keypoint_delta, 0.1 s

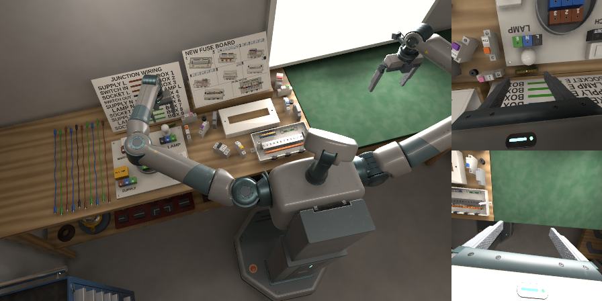R 646 1057 857, 0 100 0, 98 0 19, 128. L -353 1315 893, 1 100 -1, -95 1 -31, 92. Base. Camera 1408, -3 88 47, 100 3 0

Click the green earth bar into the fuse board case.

R500500500 L499536501497499502498501498 B500500500
